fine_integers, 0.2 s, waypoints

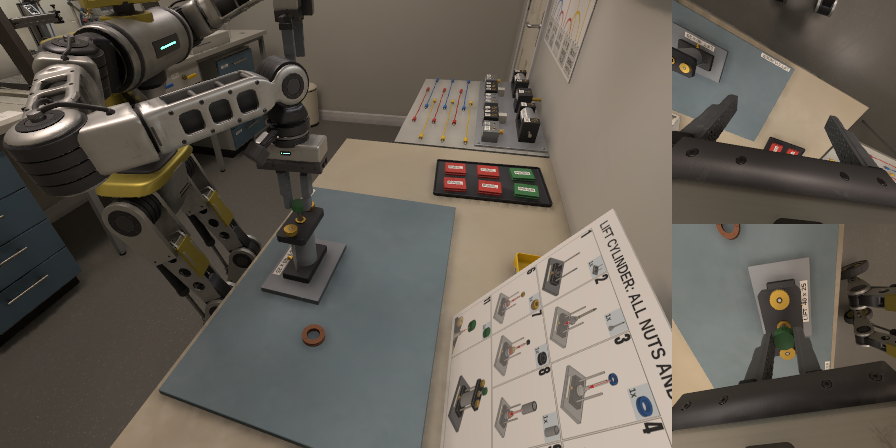R 432 -316 178, 0 0 -100, -99 17 0, 25. L 403 -26 359, 0 0 -100, 0 100 0, 110. Base. Camera 553 -843 526, -8 80 -60, 100 7 -5
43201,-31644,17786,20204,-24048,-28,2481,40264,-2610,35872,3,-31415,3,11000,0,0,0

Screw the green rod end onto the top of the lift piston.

43202,-31643,17787,20184,-24066,-27,50,40265,-2609,35879,3,-31417,3,11000,5,2,1
